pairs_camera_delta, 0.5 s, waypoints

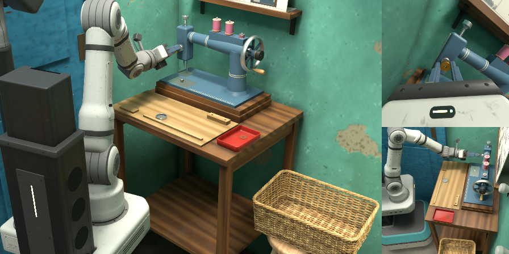R -63 -288 1896, 64 -35 68, 63 -27 -73, 25. Base. Camera 793, 1 -89 -46

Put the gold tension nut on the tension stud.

position x=+0 y=+1 z=+0 rotation rx=+30.8 ry=-17.1 rz=+33.5 grip=+15 | base forward=+0 left=+0 turn_left=+0.0
